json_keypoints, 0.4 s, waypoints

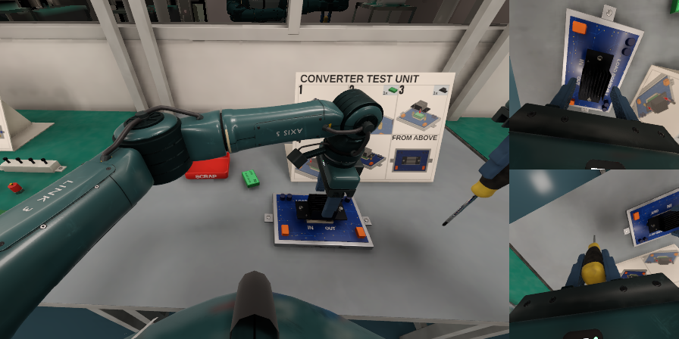R 348 -393 1025, -1 -1 -100, 20 98 -1, 29. L 407 -156 884, 0 0 -100, 100 -3 0, 63. Base. Head 0 43. Camera 112 0 1249, 73 0 -68, 0 -100 0
{"right": {"points": [348.8, -392.6, 1145.4, 343.3, -417.4, 1025.6, 352.9, -369.6, 1025.2]}, "left": {"points": [406.4, -156.0, 1004.2, 448.1, -157.7, 884.3, 365.1, -154.9, 884.2]}, "base": [0.0, 0.0, 0.000], "head": [0.000, 0.750]}

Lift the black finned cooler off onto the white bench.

{"right": {"points": [348.8, -392.5, 1145.6, 346.0, -403.2, 1025.7, 350.0, -383.6, 1025.6]}, "left": {"points": [406.0, -156.1, 981.9, 447.8, -157.9, 862.0, 364.8, -155.2, 861.8]}}
